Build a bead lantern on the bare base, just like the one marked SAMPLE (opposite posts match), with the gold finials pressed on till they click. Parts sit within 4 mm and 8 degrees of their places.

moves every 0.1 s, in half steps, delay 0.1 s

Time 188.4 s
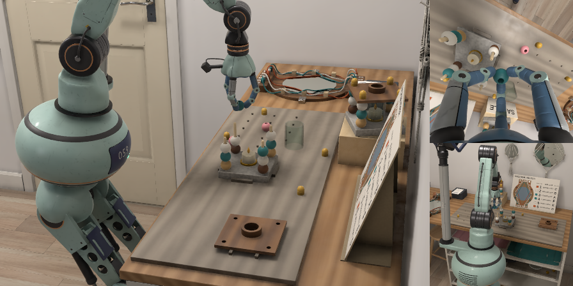C525 R509670686500600501541499591023t500480645i516509645m483509645e445548693

R488500479
R496500491
hold
hold
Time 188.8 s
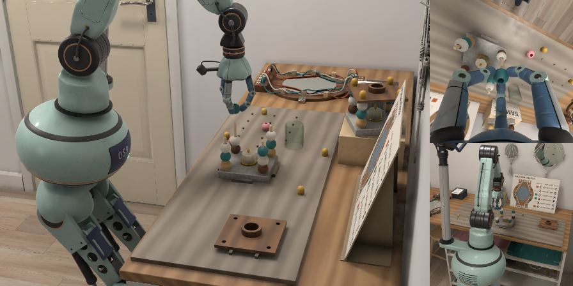C525 R507670683500600500541500591023t500480645i516509645m483509645e444548692

Rm516493492
hold
hold
R500514502
R500530502
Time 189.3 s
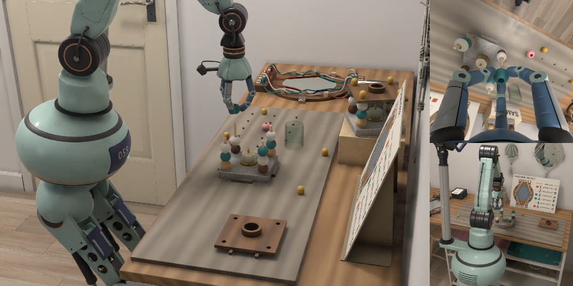C525 R507672684500600500541500591023t500480645i516509645m483509645e445548692

R500536500
R500532500
R500528500
R500526500
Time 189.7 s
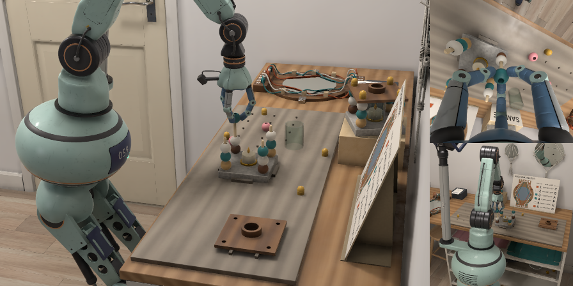C525 R507679684500600500541500591023t500480645i516509645m483509645e449551691

R500538500
R502548500
R502538500
R500522500t500506498i489497495m513494494
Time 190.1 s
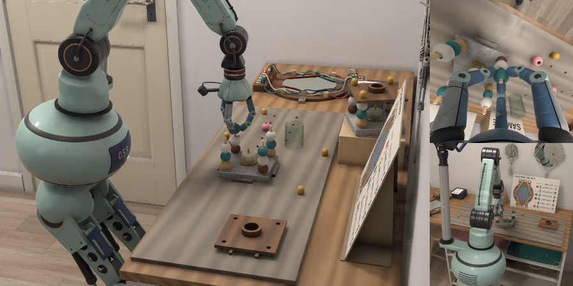C525 R507687684499600500541500591023t500480645i516509645m483509645e455554691

R500512500t500502499i496499498m504498498
Rt500499500i501501500m499501500
Rt500497500i503502500m497502500
Rt500495500i504503500m496503500
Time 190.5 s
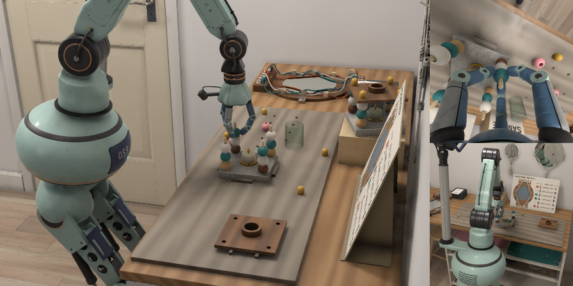C525 R507689684500600500541500591027t500478645i519510645m481511646e456555690

Rt500492501i507505501m492505501
Rm494504501
Ri505503501
R500498500
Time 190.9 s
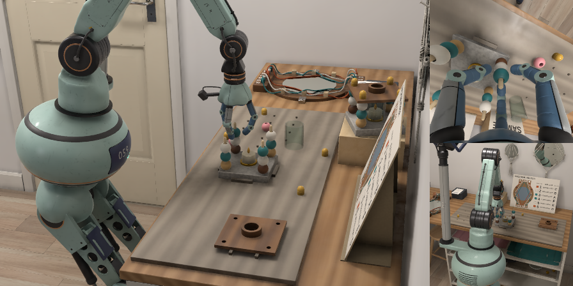C525 R507689684500600500541500591041t500471646i524514646m475514646e456555690

R500486500
R504474501m499500500
R519472508500506500500
R539478517500512500500
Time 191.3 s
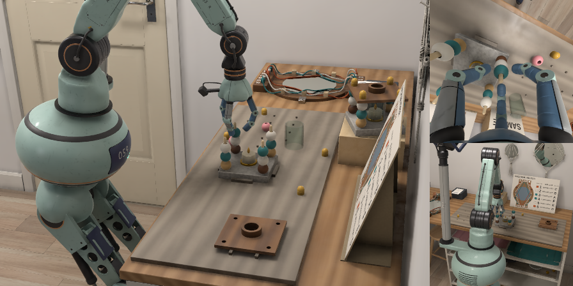C525 R509684684500600500542500591043t500470646i525515646m474515646e454554691

R565484529500518500500
R588490538500522500500t500494500i506503500m495503500
R599492543500524500500t500484500i514508500m486508500
R599494543500526500500
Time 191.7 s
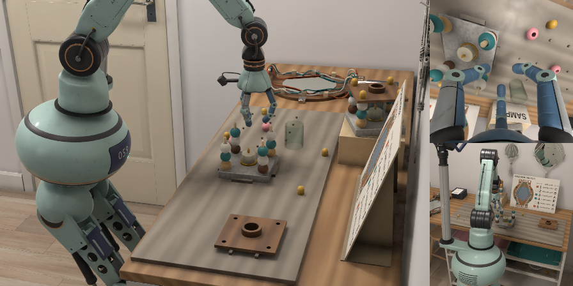C525 R526681692499600500556501583054t500465647i530518646m470517647e462559694

R599496543500526498500m490506500
R599498543500524498500t500496500
R584506537500520498500
R565514529500514498500
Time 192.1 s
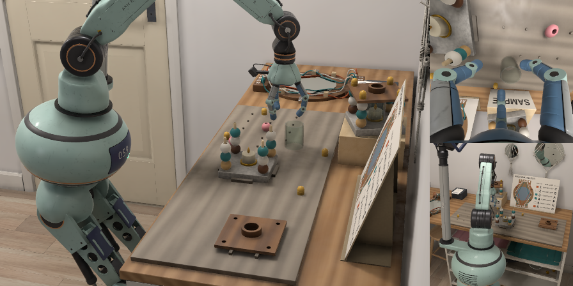C525 R547681701499600500570501571075t500454647i539523646m460523647e474571699

R535518516500508498500
R511516505
R502510500
hold
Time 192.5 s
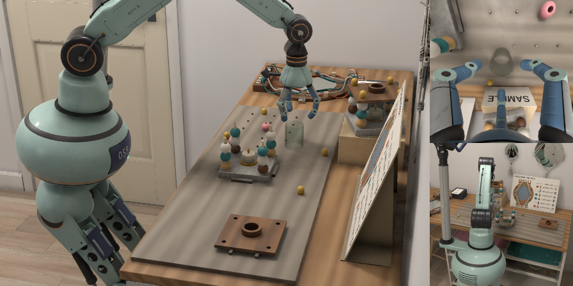C525 R551685704500600500573500569075t500454647i539523646m460523647e478575700

hold
hold
hold
R500512500t500505500i496498500m504498500
R500528500
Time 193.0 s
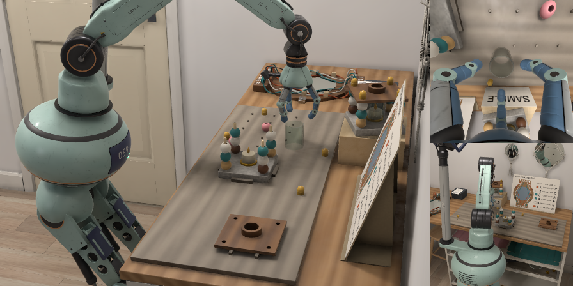C525 R551686704500600500573500569074t500455647i539523646m461523647e478576700

R500540500t500505500i496498500m504498500
R500544500i497498500m503498500
R500534500t500506499i492495499m508495499
R500518500t500510500i492495500m509495500
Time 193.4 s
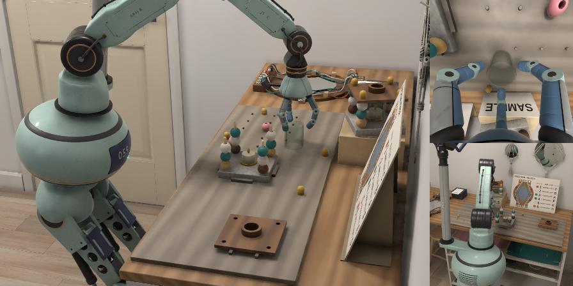C525 R551694704500600500573500569063t500460647i534520646m466520647e481580700

R500506500t500504499i497498499m504498499
Rt500507498i492495498m508495498
R500502500t500510497i487492496m512493496
hold
Rt500511497i487492496m511494496
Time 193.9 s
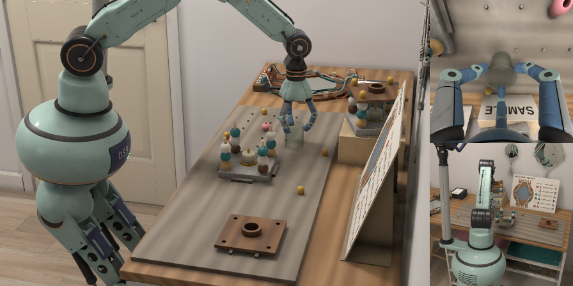C525 R551695704500600500573500569050t500466646i529517646m472516646e481580700

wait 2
R498486500
R497470497
R485450484
R474434471
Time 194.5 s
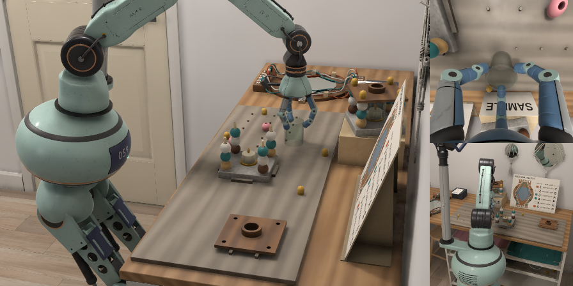C525 R550689702500600500573500569050t500466646i529517646m472516646e478576699

R463420463
R456416457
R453418453
R448422447
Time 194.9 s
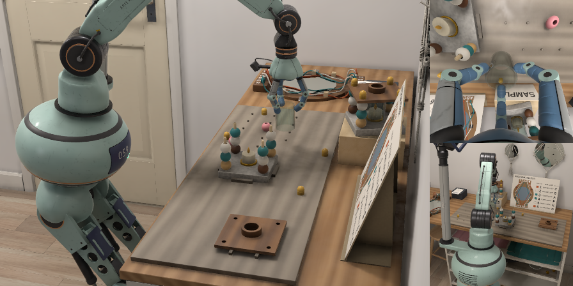C525 R540669691501600500573500569050t500466646i529517646m472516645e466563695

R441436442
R435452436
R430472431
R428490428
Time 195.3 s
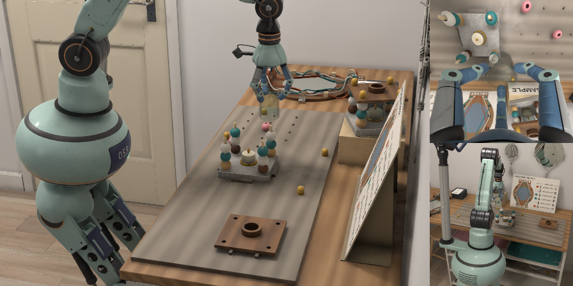C525 R527660679501600500573499569050t500466646i529517646m472516645e453553691

R437506436
R450514448500500502500
R472516469
R489512487
